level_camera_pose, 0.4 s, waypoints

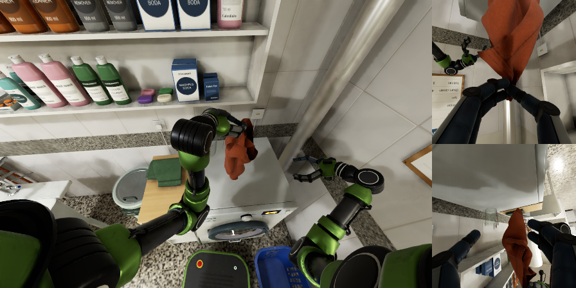R 383 585 370, -82 50 27, -32 -1 -95, 80, tips 0 -49 146, 12 48 147, -12 48 147. L 88 332 381, 76 50 42, -43 -10 90, 0, tips 0 13 143, 12 0 145, -12 0 145. Base. Head 5 48. Camera 1674, 0 75 67, 100 0 0
R596646342418550527468499405080t500500500i500500500m500500500 L522583345576550542457490590000t500500500i500500500m500500500 B500500500 E500500

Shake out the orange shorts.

R596646343 Lt500472484i500521487m500520487
